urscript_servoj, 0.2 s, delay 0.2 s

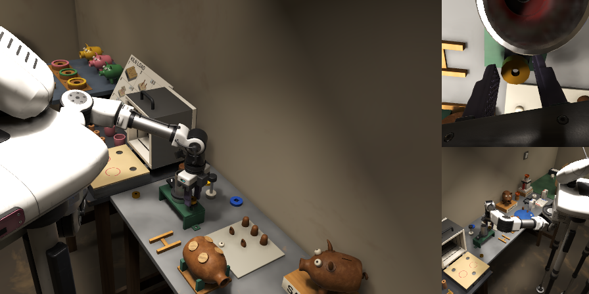R joints -46 106 101 110 -102 -75 -148, 705 -66 105, -1 0 -100, 100 -5 -1, 38. Torso joints 641. Base. Camera -212 -686 1012, 73 42 -53, 54 -83 8
servoj([-0.7953, 1.8503, 1.7543, 1.9186, -1.7857, -1.3107, -2.5882])
rq_move(167)
set_torso([0.641])
set_base([0.000, 0.000, 0.0000])

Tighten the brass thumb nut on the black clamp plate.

servoj([-0.7949, 1.8501, 1.7543, 1.9186, -1.7855, -1.3111, -2.5865])
rq_move(255)
